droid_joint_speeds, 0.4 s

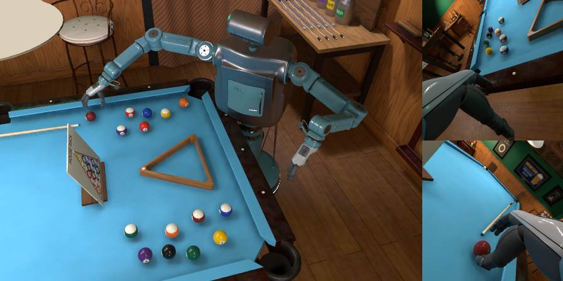R joints 45 93 -53 74 71 -29 38, 464 -731 865, 13 -9 -99, 77 -62 16, 63, tips 15 8 124, 21 86 125, 4 86 125. L joints 57 69 -32 108 75 -82 12, 502 376 930, -16 5 -99, -94 29 17, 96, tips 15 12 123, 21 -106 124, 4 -106 125. Torso joints 224. Base. Camera 1595 477 2063, -66 -31 -68, -43 90 1

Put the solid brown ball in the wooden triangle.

[0.00, -0.19, 0.03, -0.35, 0.16, 0.06, -0.30, 0.34, 0.000, 0.000, 0.000, 0.000, 0.000, 0.000, 0.000, 0.000, 0.000, 0.00, 0.00, 0.00, 0.00, 0.00, 0.00, 0.00, 0.00, 0.000, 0.000, 0.000, 0.000, 0.000, 0.000, 0.000, 0.000, 0.000, 0.000, 0.000, 0.000, 0.000]
